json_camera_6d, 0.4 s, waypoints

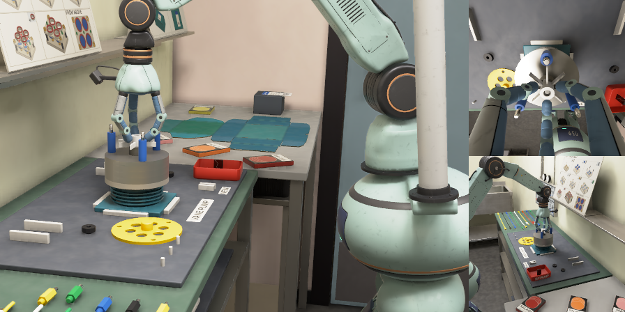R -203 -46 1379, -4 97 24, 65 -16 74, 32, tips 0 -24 146, 22 13 146, -19 11 146. Base. Camera 465, 3 -97 -24
{"arm": {"position": [-0.203, -0.046, 1.379], "rotation": [-0.760, -0.188, 0.623, 0.649, -0.162, 0.743], "gripper": 0.032, "thumb": [0.000, -0.024, 0.146], "index": [0.022, 0.013, 0.146], "middle": [-0.019, 0.011, 0.146]}, "base": [0.000, 0.000, 0.000]}

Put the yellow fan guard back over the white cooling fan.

{"arm": {"position": [-0.202, -0.084, 1.369], "rotation": [-0.819, -0.172, 0.548, 0.573, -0.178, 0.800], "gripper": 0.036, "thumb": [0.000, -0.025, 0.146], "index": [0.023, 0.013, 0.147], "middle": [-0.024, 0.014, 0.146]}, "base": [0.000, 0.000, 0.000]}
